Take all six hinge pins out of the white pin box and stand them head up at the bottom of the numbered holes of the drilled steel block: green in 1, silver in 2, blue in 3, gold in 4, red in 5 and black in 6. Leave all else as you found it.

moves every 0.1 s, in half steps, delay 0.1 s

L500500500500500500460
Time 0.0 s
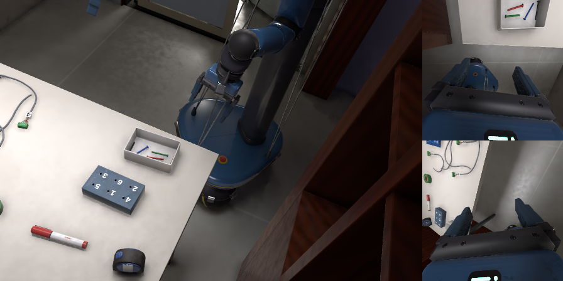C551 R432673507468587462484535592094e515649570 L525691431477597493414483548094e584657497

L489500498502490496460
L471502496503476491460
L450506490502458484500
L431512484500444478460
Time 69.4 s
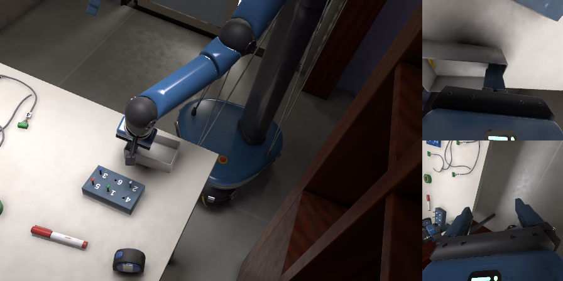C551 R432673507468587462484535592094e515649570 L476717412490596528404483524000e537639449

L502508499
L507504500
L513506498
L518506498
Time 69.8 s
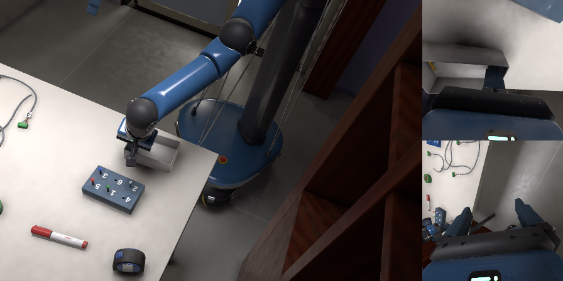C551 R432673507468587462484535592094e515649570 L476718411489596527405482524000e537639448

L521506498
L523506499
L525504498
L517496500
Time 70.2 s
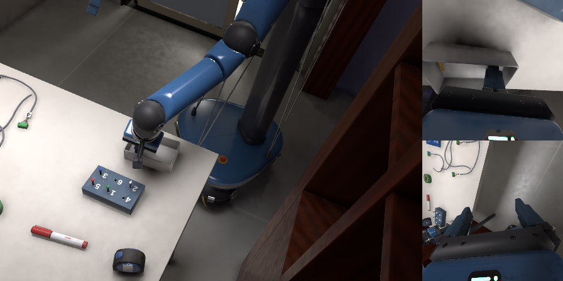C551 R432673507468587462484535592094e515649570 L481718410489596527404482524000e540641450

L507488503498498497500
L507482510487486487500
L511482517477474480500
L511488519473470482500
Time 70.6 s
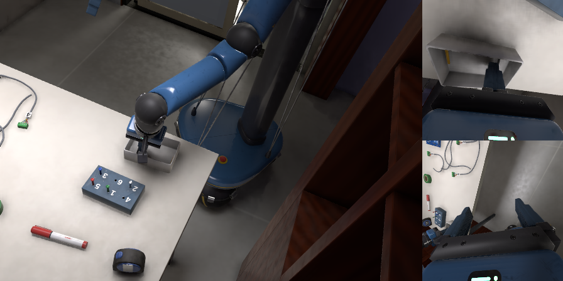C551 R432673507468587462484535592094e515649570 L483716411494598520402490517000e543644453

L508494516476474485500
L506498508486484493500
L503500501496496498500
hold
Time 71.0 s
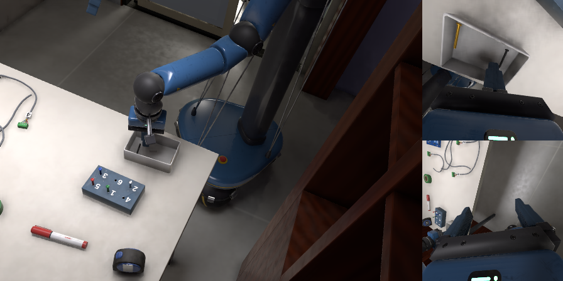C551 R432673507468587462484535592094e515649570 L484714414500600505400500502000e546648462

L500500500
L498500501500500500512
L496500498500502500500
L493500493500504500500
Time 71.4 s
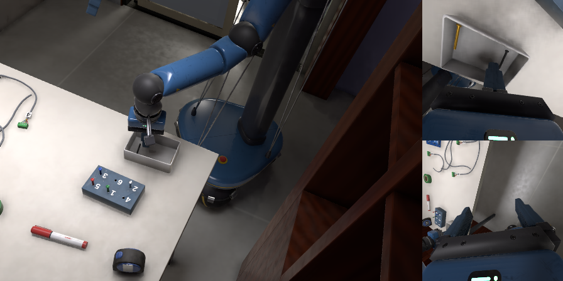C551 R432673507468587462484535592094e515649570 L484715414500600505400500503000e546648462

L492502491500506500500
L493504490500506500500
L488504486500508500500
L483504482500510500500
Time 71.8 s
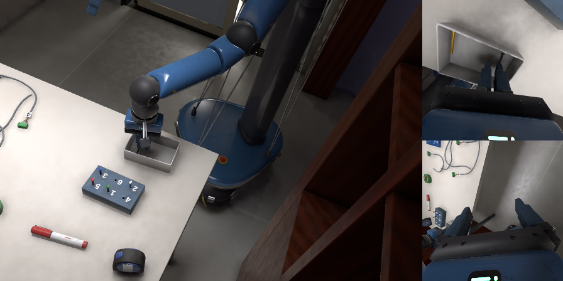C551 R432673507468587462484535592094e515649570 L482715412501600505400500508012e544647460

L483510482500510500500
L485516481500506500500
L492518488500504500500
L498516497
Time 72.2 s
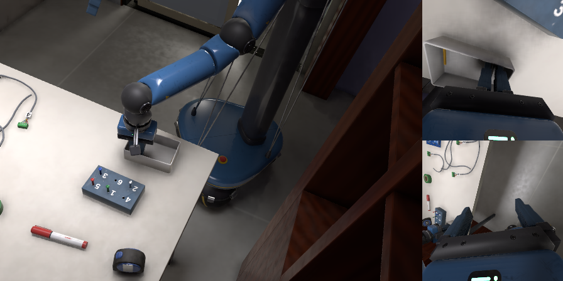C551 R432673507468587462484535592094e515649570 L479718408501600505401501514012e538643455

L500510500
hold
hold
L500500500500500500497
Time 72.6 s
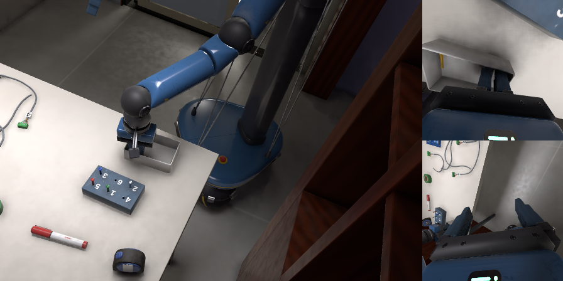C551 R432673507468587462484535592094e515649570 L479720408501600505401500514012e537642454

L500500500
hold
hold
L501498502500500500497
hold
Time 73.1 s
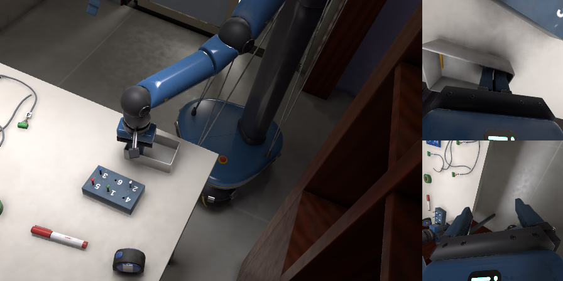C551 R432673507468587462484535592094e515649570 L479720408501600505401500514009e537642454

L500500500
hold
hold
hold
L507474503498498501500
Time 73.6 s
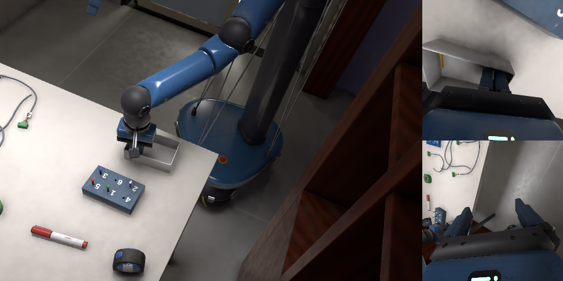C551 R432673507468587462484535592094e515649570 L479720408501600505401500514008e537642454

L511446502496498501500
L505428487477496498500
L496420469457494500500
L487432456443496502500
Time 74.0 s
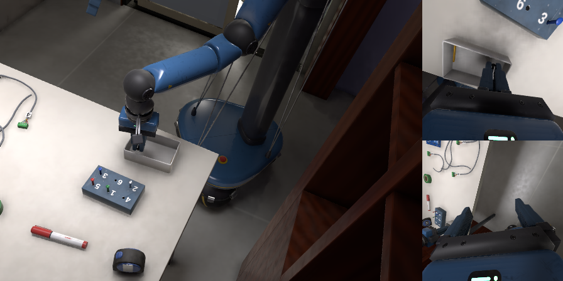C551 R432673507468587462484535592094e515649570 L480708406501600493401502512008e541645458

L479448444436498505500
L472462437433504509500
L470472434435510510500
L469482432434518513500
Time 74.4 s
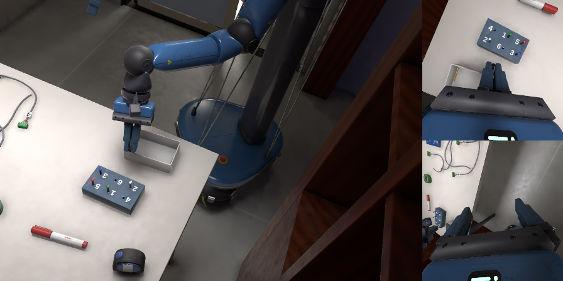C551 R432673507468587462484535592094e515649570 L476698395497588453401502511008e544649466

L466490431438526515500
L467506438445532515500
L471520447454534514500
L483536471470526508500
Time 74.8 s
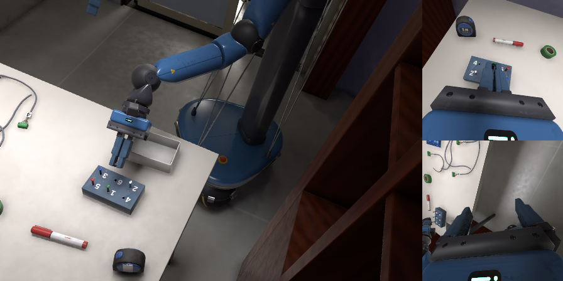C551 R432673507468587462484535592094e515649570 L468696380477558421404500528008e548651469

L492540491486516505500
L497526499
L501508502498502501500
hold
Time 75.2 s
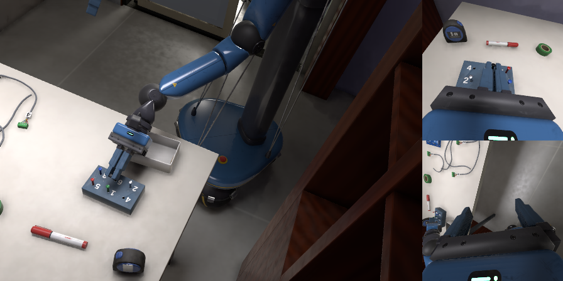C551 R432673507468587462484535592094e515649570 L466703376464545418408501540008e549651468

hold
L501504502
L501510502
L501510502
